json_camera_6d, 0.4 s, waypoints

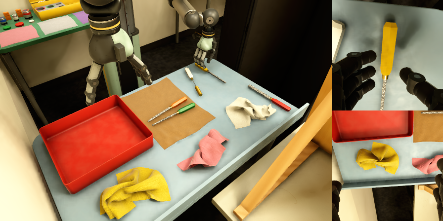R -117 -59 560, 2 71 71, 80 -43 41, 126, tips 0 -75 145, 23 74 147, 0 74 147, -23 74 147. L 203 -254 1191, 2 71 70, 79 -44 43, 33, tips 0 26 145, 23 -24 147, 0 -25 147, -23 -25 147. Base. Camera 714, -2 -71 -70
{"right": {"position": [-0.117, -0.059, 0.560], "rotation": [-0.598, -0.560, 0.574, 0.802, -0.431, 0.414], "gripper": 0.126, "thumb": [0.000, -0.075, 0.145], "index": [0.023, 0.074, 0.147], "middle": [0.000, 0.074, 0.147], "ring": [-0.023, 0.074, 0.147]}, "left": {"position": [0.203, -0.254, 1.191], "rotation": [-0.614, -0.545, 0.571, 0.789, -0.440, 0.429], "gripper": 0.033, "thumb": [0.000, 0.026, 0.145], "index": [0.023, -0.024, 0.147], "middle": [0.000, -0.025, 0.147], "ring": [-0.023, -0.025, 0.147]}, "base": [0.000, 0.000, 0.000]}

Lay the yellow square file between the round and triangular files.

{"right": {"position": [-0.117, -0.059, 0.560], "rotation": [-0.597, -0.559, 0.575, 0.802, -0.431, 0.414], "gripper": 0.126, "thumb": [0.000, -0.075, 0.145], "index": [0.023, 0.074, 0.147], "middle": [0.000, 0.074, 0.147], "ring": [-0.023, 0.074, 0.147]}, "left": {"position": [0.199, -0.233, 1.217], "rotation": [-0.599, -0.554, 0.578, 0.800, -0.434, 0.414], "gripper": 0.033, "thumb": [0.000, 0.026, 0.145], "index": [0.023, -0.023, 0.147], "middle": [0.000, -0.025, 0.147], "ring": [-0.023, -0.025, 0.147]}, "base": [0.000, 0.000, 0.000]}
